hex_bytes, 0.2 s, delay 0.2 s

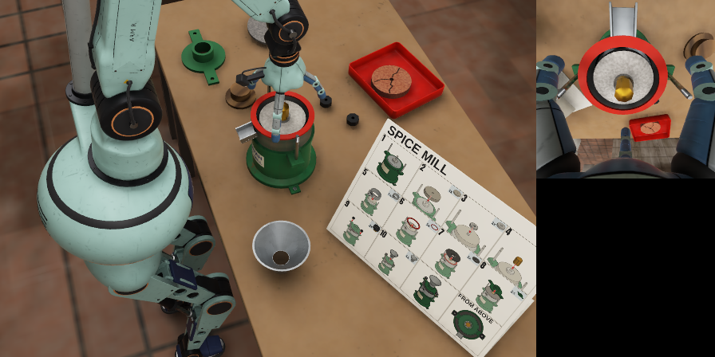R 36 1082 964, 1 100 2, 18 -2 98, 142, tips 0 -92 141, 79 45 141, -79 45 142. Base. Camera 1275, 0 82 58, 100 0 0

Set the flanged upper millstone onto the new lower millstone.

82B8E36FA8088027E6000800800800800800800800800800800800800
